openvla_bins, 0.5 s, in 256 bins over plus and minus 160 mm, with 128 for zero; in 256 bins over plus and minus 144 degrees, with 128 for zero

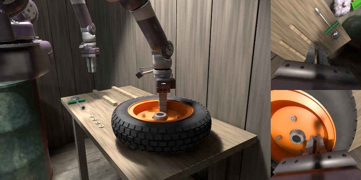R 106 69 809, 4 97 25, 6 -26 96, 12. L -245 -114 1178, 4 96 27, -90 -8 42, 13. Base. Camera 380, -4 -96 -27

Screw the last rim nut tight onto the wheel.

128 128 128 130 182 142 19 128 128 128 128 128 128 36 128 128 128
